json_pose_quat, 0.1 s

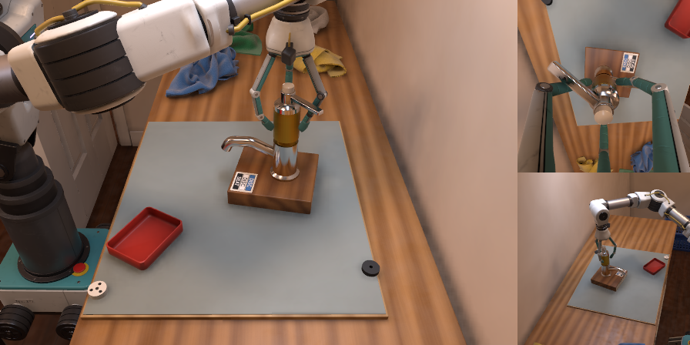R 651 -121 179, 0 0 -100, -83 56 0, 54, tips 0 -33 199, 29 17 199, -28 17 199. Base. Camera 608 -860 654, -1 77 -63, 100 1 -1
{"arm": {"position": [0.651, -0.121, 0.179], "rotation": [0.000, 0.467, -0.884, -0.001], "gripper": 0.054, "thumb": [0.000, -0.033, 0.199], "index": [0.029, 0.017, 0.199], "middle": [-0.028, 0.017, 0.199]}, "base": [0.000, 0.000, 0.000]}

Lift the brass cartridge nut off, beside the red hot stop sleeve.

{"arm": {"rotation": [0.001, 0.466, -0.885, 0.000], "gripper": 0.051, "thumb": [0.000, -0.032, 0.200], "index": [0.027, 0.016, 0.199], "middle": [-0.026, 0.015, 0.199]}}
